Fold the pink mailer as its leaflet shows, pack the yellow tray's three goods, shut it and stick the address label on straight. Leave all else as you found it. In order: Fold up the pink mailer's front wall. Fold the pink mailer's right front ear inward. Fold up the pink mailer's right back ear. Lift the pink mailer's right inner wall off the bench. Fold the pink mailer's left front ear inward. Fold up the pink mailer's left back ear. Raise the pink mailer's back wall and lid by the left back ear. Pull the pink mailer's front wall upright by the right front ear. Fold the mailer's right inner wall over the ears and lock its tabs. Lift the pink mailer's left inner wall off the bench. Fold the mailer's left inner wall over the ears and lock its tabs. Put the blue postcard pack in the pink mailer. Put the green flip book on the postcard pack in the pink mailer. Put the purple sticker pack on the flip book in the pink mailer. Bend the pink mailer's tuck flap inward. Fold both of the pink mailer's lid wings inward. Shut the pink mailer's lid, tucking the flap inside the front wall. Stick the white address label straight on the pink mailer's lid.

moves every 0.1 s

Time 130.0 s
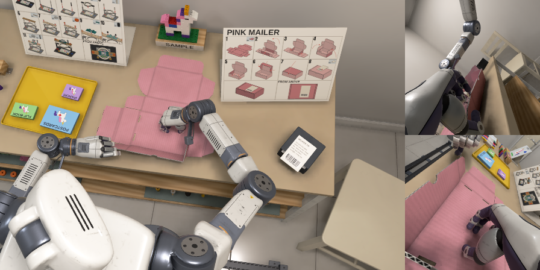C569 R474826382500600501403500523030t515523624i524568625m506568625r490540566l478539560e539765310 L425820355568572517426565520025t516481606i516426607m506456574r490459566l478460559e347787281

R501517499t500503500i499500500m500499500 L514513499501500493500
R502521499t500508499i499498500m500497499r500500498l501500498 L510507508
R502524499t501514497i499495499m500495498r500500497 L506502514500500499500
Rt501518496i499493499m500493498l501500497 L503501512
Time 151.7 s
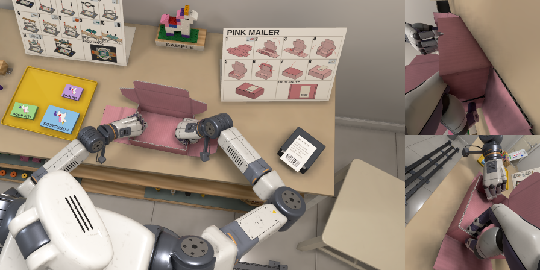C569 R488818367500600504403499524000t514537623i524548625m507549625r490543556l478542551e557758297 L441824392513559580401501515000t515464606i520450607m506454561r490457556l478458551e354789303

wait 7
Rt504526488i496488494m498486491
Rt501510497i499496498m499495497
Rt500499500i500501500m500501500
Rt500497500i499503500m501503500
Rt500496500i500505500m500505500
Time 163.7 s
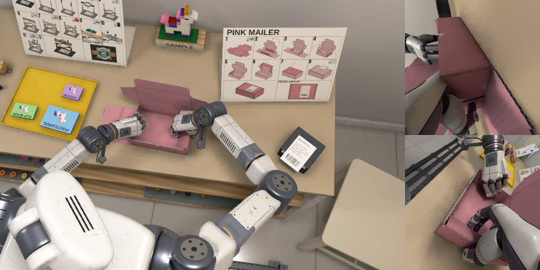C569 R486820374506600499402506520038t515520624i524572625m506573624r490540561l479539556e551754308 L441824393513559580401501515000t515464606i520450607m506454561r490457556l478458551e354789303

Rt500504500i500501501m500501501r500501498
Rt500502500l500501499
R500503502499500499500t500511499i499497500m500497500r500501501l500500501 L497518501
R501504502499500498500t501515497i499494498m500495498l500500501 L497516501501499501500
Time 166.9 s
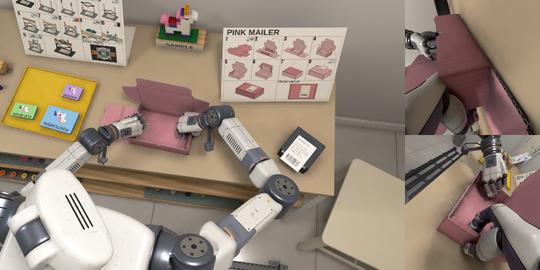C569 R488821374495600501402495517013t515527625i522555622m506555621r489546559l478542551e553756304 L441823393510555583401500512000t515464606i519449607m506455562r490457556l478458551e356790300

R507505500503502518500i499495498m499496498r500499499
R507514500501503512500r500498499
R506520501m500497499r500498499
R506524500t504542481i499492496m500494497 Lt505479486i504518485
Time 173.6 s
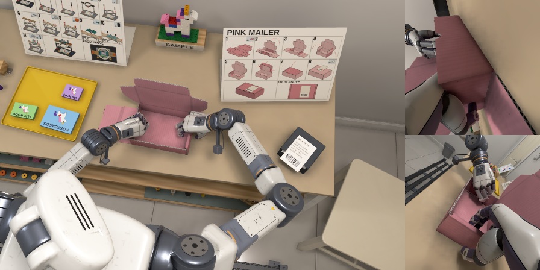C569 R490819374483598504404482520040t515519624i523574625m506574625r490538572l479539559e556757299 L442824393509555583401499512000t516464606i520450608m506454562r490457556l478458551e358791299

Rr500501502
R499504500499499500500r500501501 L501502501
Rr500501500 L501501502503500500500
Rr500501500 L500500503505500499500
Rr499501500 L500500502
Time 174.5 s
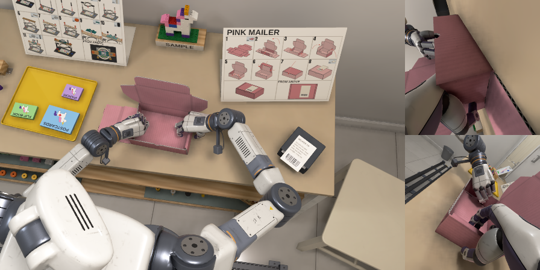C569 R489820375479598505404479519040t515519624i523574625m506574625r490539566l479539559e554758300 L442823393510552585401499512000t516464607i520450608m506454562r490457556l478458551e358791298

R501516502r500502500
R502517502
R502519501r500501502
R503522500r500501503
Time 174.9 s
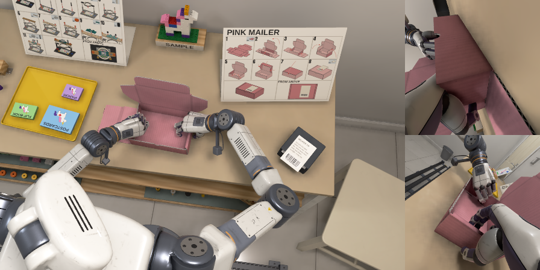C569 R488821375479598507404478518040t515519624i523574625m506574625r490543560l479539559e553760300 L442823393510551585401499512000t516463607i520450608m506454562r490457556l478458551e358791298

R503523500
R504523500r500499507 Lt503480486i504518484
Rr500498508
Rr500497509
Rr500497510
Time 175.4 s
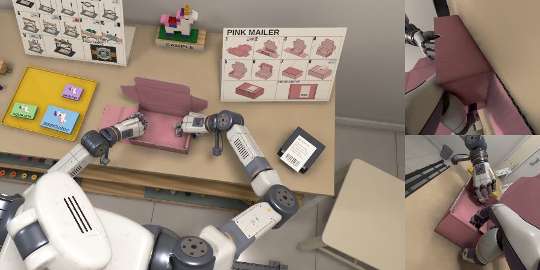C569 R488821376479597509404478518040t515519624i523574625m506574625r490542559l479539559e553760299 L442823393510551585401500512000t516464607i520450608m506454562r490457556l478458551e358791299

hold
Rr500498511
Rr500498512
hold
Rr500498513
hold
Rr500499514
R505520499r500499514
R505513499494500499500r500500515
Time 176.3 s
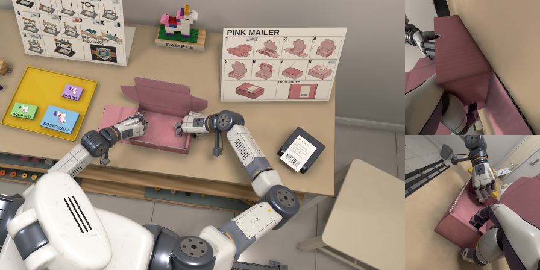C569 R488821375480598509404479518040t515519624i523574625m506574625r490539563l479539559e553760299 L442823393510551585401500512000t516464607i520450608m506454562r490457556l478458551e358791298

R505506499494500498500r500500516
R504500500494500498500r500501515e502493506
R503499500r500502512
R501501501r500503507
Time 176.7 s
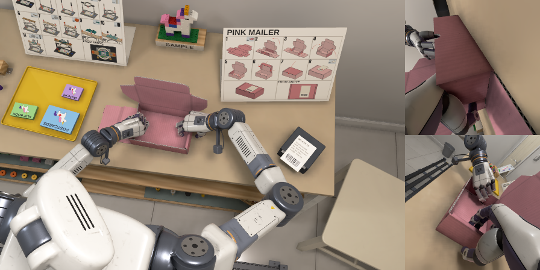C569 R490819375483598505403482519040t515519624i523574625m506574625r491538574l479539559e555757300 L442823393510551585401499511000t516464607i520450608m506454562r490457556l478458551e358791298

Rr499504504
hold
Rr499503502
R498503501r500500496 Lt501484490i503514488
Rt500508499i500496499m500497499r500500494 Lt500494497i501505496
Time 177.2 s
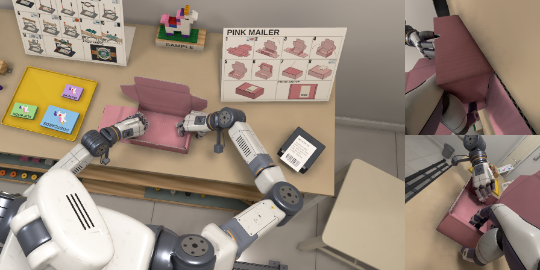C569 R490819375482598504404482519040t515519624i523574625m506574625r490540573l479539559e555757300 L442823393509551585401499511000t516464607i520450608m506454562r490457556l478458551e358791298

Rt501518496i499491498m500492498r500500494l500500498 Lt500501500i500499500
Rt502527492i499486497m500487496r500500496l500500497 Lt500503500i499497501
Rt502521494i499489498m500489497r500500497 Lt500506501i499495501
Rt499486503i501506502m500505502r500500499l500500502 Lt500516499i498480500m500501505r500502504l500501504
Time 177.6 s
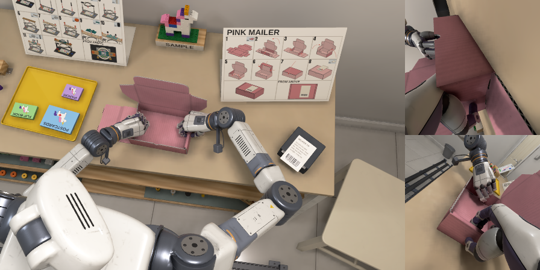C569 R490820375482598503403482519007t516540620i522561623m506562622r490540566l479539557e555757300 L442823394510551585401499512001t516467607i519447608m506455562r490457556l478458551e358791298

Rt498478505i501510503l500500502 Lt499521499i498481499m500500506r500501504l500501503
Rt498477504i501510502m500509503 Lt498519498i498483499m500501511r500502507l501502506
Rt500493501i500503500m500503501l500500501 Lt500512498m500501508l501500503
Rt500501500 Lt500507497m500502511r500500504l500500503
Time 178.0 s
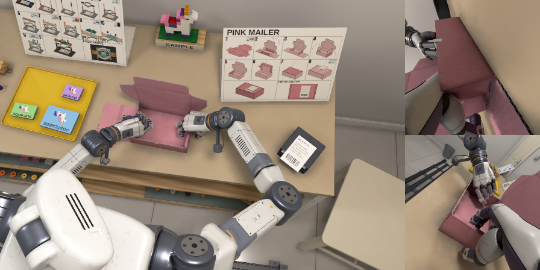C569 R490820375482598503404482519039t514518625i524572626m506572625r490540566l479539559e555757301 L442823393510551586401500512031t515487608i517427608m506456570r490460563l478460556e357791298

R501499501500500499500t501504500 Lt501503497m500500510r500500502l500500502
R501487501499500495500t500503500 Lm500499509r500500502
R501473502498500490500 L499505502t501501496m500498507
R501465503497499488500 Lt501501496r500500502l501500501
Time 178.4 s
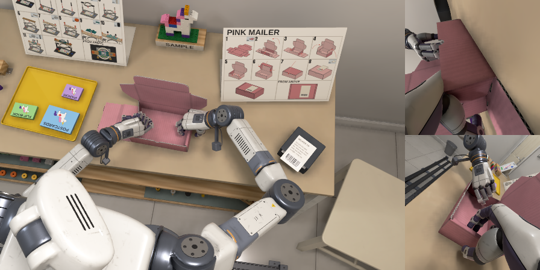C569 R490814375489599502403488519034t515522625i523571625m506572625r490540566l478539559e556754302 L442822393510551586401500512031t515487608i517426608m506456576r490460565l478460558e357791298

R498467503497500488500 L499504502499500501500t501501496r500500501
R484479504498501493500 L498496500494501501500t501501496m499499504e500499503
R467492506499502497500 L497486499489502501500l500501501e497497509
R458500507 L497477498487502501500t500500498m499500499e495495515
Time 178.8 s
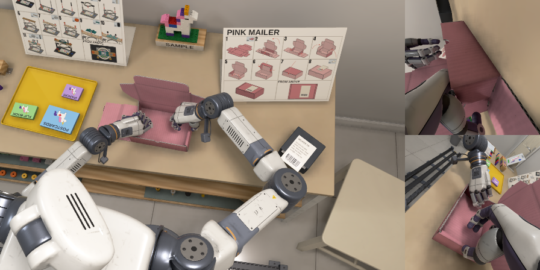C569 R485805376500600500402500520034t515522625i523571625m506572625r490540566l478539559e555748308 L442820393511557581401500513029t517484607i517426608m506455580r490460566l479461559e357790300

R459504506500502500500 L497473496486502501500t501497499m500501495
R474519503e484509510 L498473494485502501500m501501494
R489537500e488514502 L496475495485502501500
R499548499 L484484496484501500500t500499500
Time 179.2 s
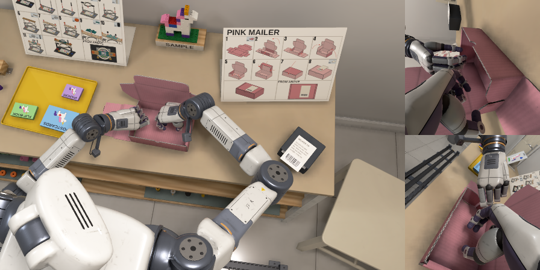C569 R473812378500600500402500522034t515522625i523571625m506572625r490540566l478539559e548752313 L441810390512572568401502516025t518481606i517426608m506456575r490460566l478461560e355788307

R501547500 L469492497483501500500
R500535500 L460496497483500499500
R499525500 L459497497482500499500t499500500
R499517500 L461499497482500499500e479485505
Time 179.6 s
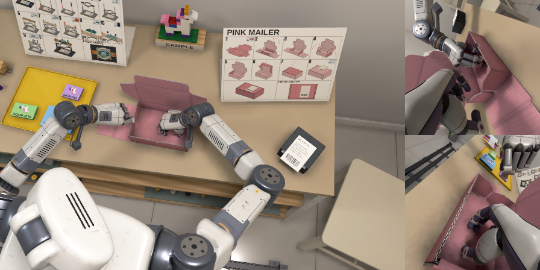C569 R473826378500600500403500522036t516520625i523571625m506572625r490540566l478539559e544758312 L427808388513586549401507515025t517481606i517426608m507456574r490460566l478461560e344781311

R501523498 L464502499482501500500e484487505
R502524498t499505499i500499500m500499500 L470511504482500500500
R503524498t500511499i500497500m500496499r500500498l500500499 L475519510482500500500
Rt500519497i499494499m500493498r500500497l501500497 L482529514482500500500
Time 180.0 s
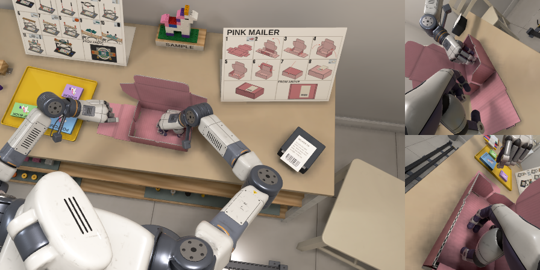C569 R473826378501600501403500522037t516518624i524570625m506570625r490540566l478539559e543758313 L414811386515595527402511514025t516481606i517426608m507456574r490460566l478461560e340777314

Rt501526494i499491498m500491497 L486535516482500500500
Rr500500497l501501497 L489538517482500500500
Rt500523496i499492499m500498500r500500497l501501498 L489536516483500500500
Rt500517497i500498500m500502501l501501498 L493524512489500500500
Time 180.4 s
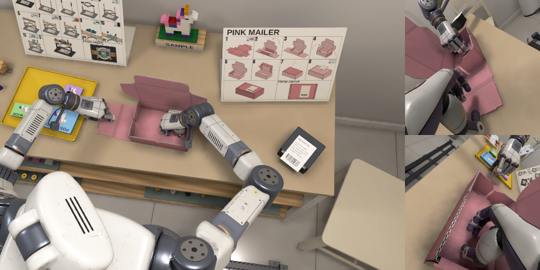C569 R474826378501600500403501523025t517523623i523564623m506562622r490540562l479540555e543758313 L408825390516599503402515511025t516481606i517426608m507456574r490460566l478461560e346777322

Rt499512499i500501501m500504502r500500497l500500498 L497511506
Rt499509499i500503501m500505501l500500498 L500503503499500500500
Rt498507500i500504501m500504501r500501497l500500498 L500502503
Rt498505500i501505502m500504501r500501499l500501499
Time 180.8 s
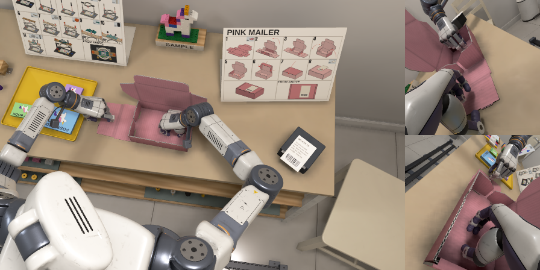C569 R474826378502600500403502523027t517522623i523563623m506566624r490540558l479540553e543758313 L407827391516599499402516510025t516481606i517426608m507456574r490460566l478461560e347777324

Rt498504501i501506502r500502500l500501500
Rt498503501m500504502r500501502l500500502
Ri501507502r500500503l500499503
Rt498503500 L499502504
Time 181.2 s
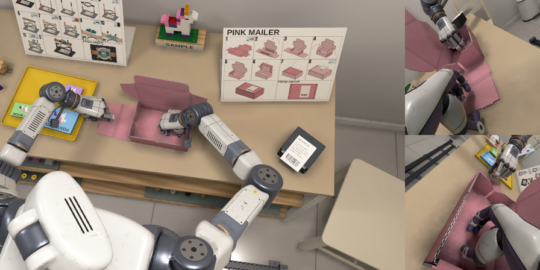C569 R474826378502600500403502523029t517521624i523563624m506567624r490541561l478540555e543758313 L407827391516599499402516510025t516481606i517426608m507456574r490460566l478461560e347777324

Rm500504501r500499503l500499502
Rt498503500l501500502
Rt498503501
Rt498504500m500503501r500500501
Rt498506500i500506501m500502501 L501502503
Rm500501501r499501499l500500499 L502506504500500502500
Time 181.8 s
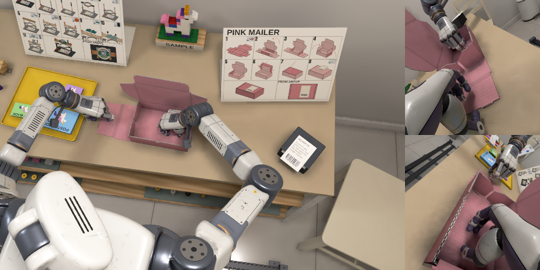C569 R473826378502600500403501523030t517521623i523563624m506568624r491540563l479540557e543758313 L407827391516599499402516510025t516481606i517426608m507456574r490460566l478461560e347777324

Rt498507500i500505501r499501498l500500498 L505515506500500506500
Rt498510499i500503501m500500501r500500497 L508517506500500507500
Rt499512499i500502501m500499500r500500497l500500498 L511512504
Rl500501498 L510505502t501500500
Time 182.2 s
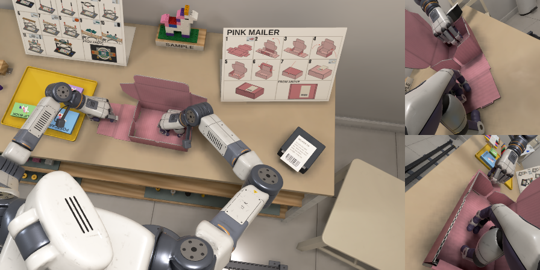C569 R473826378502600500403501523030t517521623i523564623m506568624r490541561l479540555e543758313 L409831392509600500401509510025t516481606i517426608m507456574r490460566l478461560e350777326

Rr500501497l500501498 L509504501
Rt499511499l500501498 L507501501499500495500
L506498501498500487500t501499500
Rt498509499i501504501m500501500r500501498l500501498 L505494501497500481500t501498500
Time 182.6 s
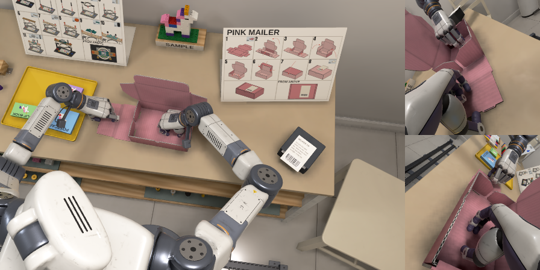C569 R473826378502600500403502523030t517521624i523564623m506567624r490542558l478541552e543758313 L411830392515599500402515510027t517483607i517426607m507456574r490460566l478461560e350778325

Rt498508500m500502501r500501499l500500499 L505490501497500479500t501496499
Rl501500501 L506487501497500483500t501495498
Rt498509500r500500501 L509487500498500490500t501494497
Rm500501501 L514487499499500498500t501493497
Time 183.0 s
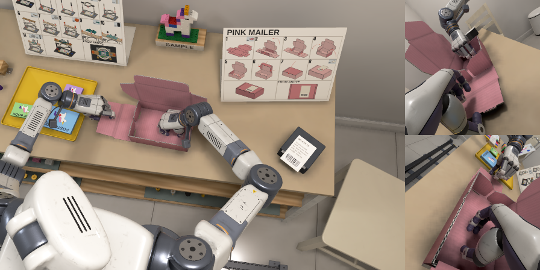C569 R473826378502600500403502523030t517520624i523564623m506567624r490542557l479541552e543758313 L411824392536593497407536509029t517485608i517426607m507456574r490460566l478461560e351779323

L518487498500501504500t500493497
L514489499500501507500t500493497
Rt498508500i500505502m500502501 L503490501500501507500t501493497
Rt498507500m500503501r500499501l500499501 L490499505499500507500t501495498
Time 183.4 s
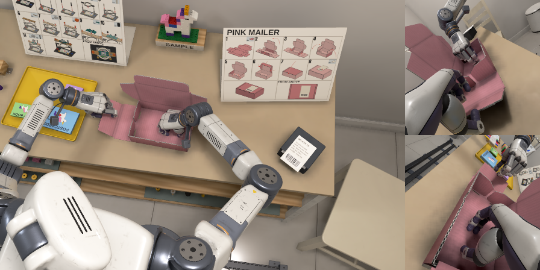C569 R473826378502600500403502523030t517521624i523565624m506567624r490542558l479541553e543758313 L414818391528596498405528510022t517478605i517426607m507456574r490460566l478461560e349777324

Rt498505500r500499502 L479511508500500506500t500500501
Rt498504500i500505501r500499503l500499502 L479526507500500504500t499503502
Rt498503500m501502501l500499502 L487536505500500503500t499504502
Rm501503501r500500502l500500502 L500533503
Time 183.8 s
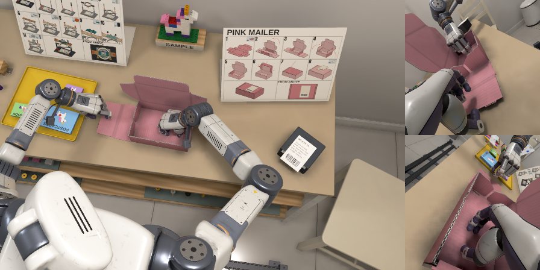C569 R473826378502600500403502523030t517521624i523565624m506568624r490541561l479540555e543758313 L406826393522598498403522510023t517479606i517426607m507456574r490460566l478461560e348777324

Rr500500502l500500502 L510519502
Rt498507500i501504501m500502501 L516507501
Rt498509499i500503501m500501500r500500499l501500499 L518503499499500501500
Rm500500501r500500497l501501498 L518497499499500499500
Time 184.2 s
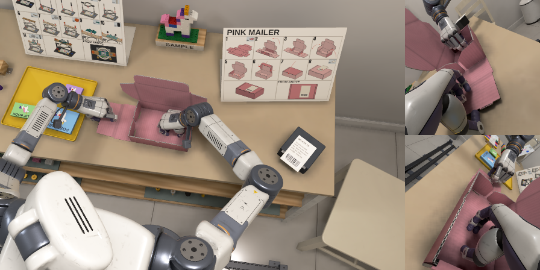C569 R473826378502600500403501523031t517521624i523565624m506568624r490541562l478540556e543758313 L410830392520598499403520510025t516481606i517426607m507456574r490460566l478461560e351778325

L518485500499500494500
Rt499511499i500503501r499500497l500500498 L521475499498500491500
Rm500501500l500500498 L523470498498500492500
Rr500501498 L525471497498501493500t500494498
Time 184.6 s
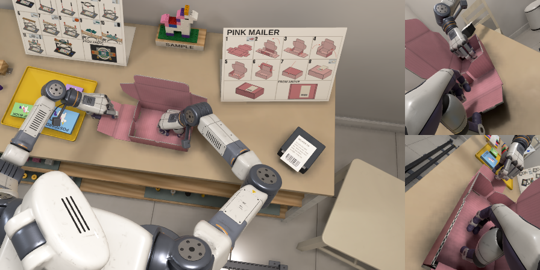C569 R473826378502600500403502523031t517519624i523564623m506566624r490541559l479540553e543758313 L415820392528596498405528509028t516484607i517426607m507456574r490460566l478461560e350778324

Rt499511499l500501498 L526475497498501493500
Rl500501499 L526477498498500493500t501496499
L525477498499500493500
Rr499501499 L526479498499500493500t501498500
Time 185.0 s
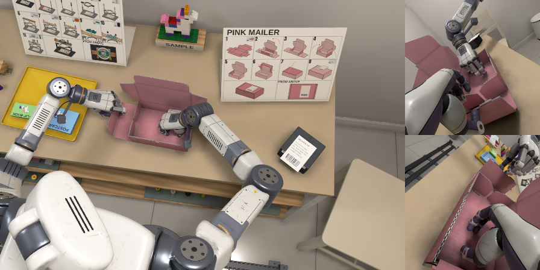C569 R473826378501600500403501523030t517521623i523565624m506567624r490542558l478541552e543758313 L425809389537593497407537510024t516480606i517426607m507456574r490460566l478461560e353779324

Rt499511499 L528481498499500494500
Rl500500499 L531485498499500496500
Rr500500499 L535489497499500497500
L519496499499500500500t500499500
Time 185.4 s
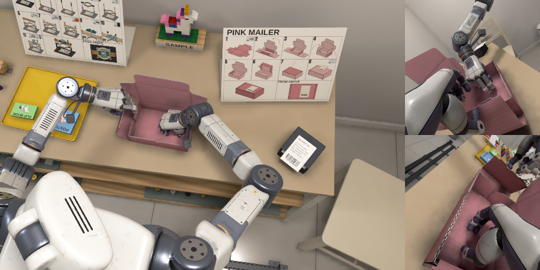C569 R473826378501600500403501523030t517521623i523565624m506567624r490543557l478542551e543758313 L437801387542590496410543510023t517479606i517426607m507456574r490460566l478461560e358781326

L488504506500500503500
L463513511500500507500t500500501
L455521513500499508500
L457519512500500509500t500501501
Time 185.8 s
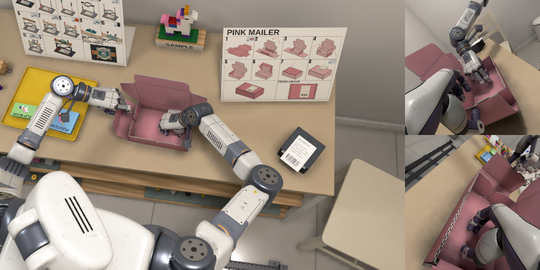C569 R473826378501600500403501523030t517521623i523565624m506567624r490543556l478542551e543758313 L427805389536593497407536509023t517479606i517426607m507456574r490460566l478461560e353778326

L461510511501500511500
L465500511501501510500
L468494510500502506500t500501500
L470492510499504502500
